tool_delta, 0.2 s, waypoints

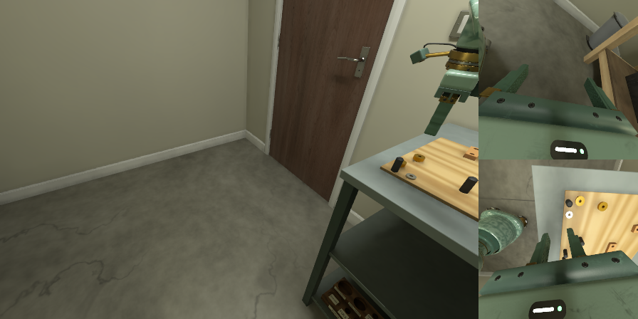R 434 212 442, 0 100 0, 70 0 72, 34. L -285 851 -420, 29 51 -81, -82 -31 -48, 110. Base. Head -14 34. Camera 1234, 0 56 83, 100 0 0

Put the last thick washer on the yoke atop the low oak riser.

R497529525500500500500 L500500500 B500500500
